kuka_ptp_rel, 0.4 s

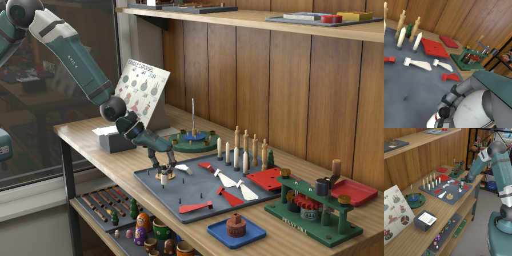R joints 58 35 112 -8 15, 387 -484 82, 18 1 -98, 33 -94 5, 10, tips 14 34 124, 24 59 126, 7 58 125. Torso joints 637. Base. Camera -561 -1385 637, 73 61 -31, 63 -78 -3

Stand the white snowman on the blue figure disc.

PTP_REL {A1 -9.26, A2 0.50, A3 -5.18, A4 4.93, A5 -0.62}
GRIP(0.0)
SET_index({index_x -0.4, index_y -1.2, index_z -0.6})
SET_middle({middle_x -0.6, middle_y -1.3, middle_z -0.1})
